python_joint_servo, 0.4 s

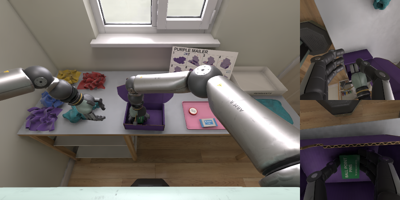R joints 81 -7 -115 65 -65 1 75, 518 67 780, 1 0 -100, 3 100 0, 45, tips 0 -32 145, 23 28 146, 0 31 146, -23 30 146. L joints 91 67 -106 114 -55 2 -59, 491 260 909, 15 -35 -93, 95 -20 23, 29, tips 0 24 145, 23 -23 147, 0 -23 147, -23 -23 147. Torso joints 762. Base. Head 0 52. Camera 130 2 1482, 61 0 -79, 0 -100 0
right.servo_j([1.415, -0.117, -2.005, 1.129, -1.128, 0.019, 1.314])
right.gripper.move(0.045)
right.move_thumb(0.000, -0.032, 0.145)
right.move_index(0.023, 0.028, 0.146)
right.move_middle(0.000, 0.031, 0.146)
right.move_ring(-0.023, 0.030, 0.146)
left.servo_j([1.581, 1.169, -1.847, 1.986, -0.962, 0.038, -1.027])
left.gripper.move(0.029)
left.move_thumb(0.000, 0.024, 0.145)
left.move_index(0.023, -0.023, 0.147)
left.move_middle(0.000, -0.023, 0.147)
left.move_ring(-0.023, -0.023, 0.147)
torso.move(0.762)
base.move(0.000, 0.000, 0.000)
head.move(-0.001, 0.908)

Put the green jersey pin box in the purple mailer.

right.servo_j([1.462, -0.086, -1.966, 1.205, -1.175, 0.017, 1.347])
right.gripper.move(0.049)
right.move_thumb(0.000, -0.034, 0.145)
right.move_index(0.023, 0.029, 0.146)
right.move_middle(0.000, 0.033, 0.146)
right.move_ring(-0.023, 0.031, 0.146)
left.servo_j([1.582, 1.170, -1.846, 1.990, -0.964, 0.036, -1.025])
left.gripper.move(0.030)
head.move(-0.003, 0.906)
